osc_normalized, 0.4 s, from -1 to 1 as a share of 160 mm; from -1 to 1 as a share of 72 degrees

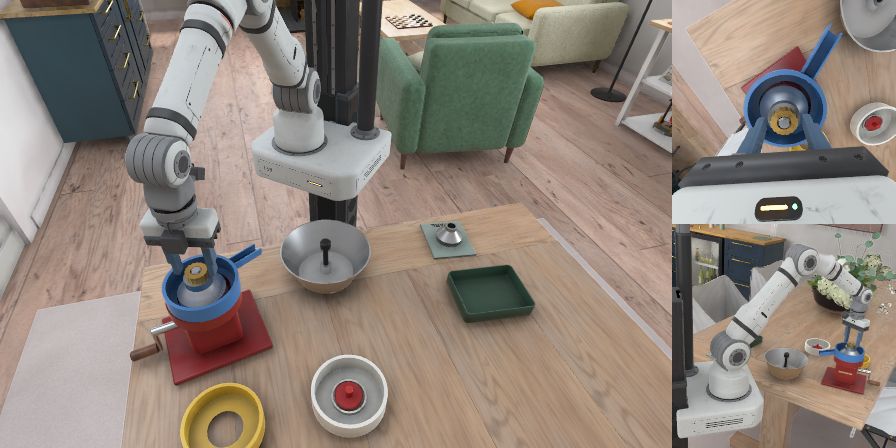R 641 143 210, -1 0 -100, -41 91 0, 52. Base. Camera 972 600 756, -67 -35 -66, -47 88 0

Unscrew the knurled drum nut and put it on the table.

[0.002, 0.000, -0.046, -0.005, -0.001, 0.000, 0.79, 0.000, 0.000, 0.000]
